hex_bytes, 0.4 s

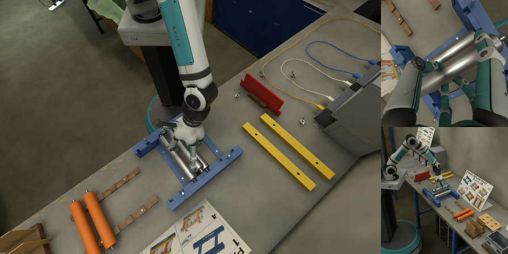R -68 603 217, -28 94 -21, 75 35 57, 36, tips 0 -27 146, 90 -30 145, 14 21 146, -14 21 146, -91 -29 144. Camera 721, -6 90 44, 100 7 0

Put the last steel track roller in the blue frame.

7FEC81675800800800DE280080080080080080080080080080080080080A802810
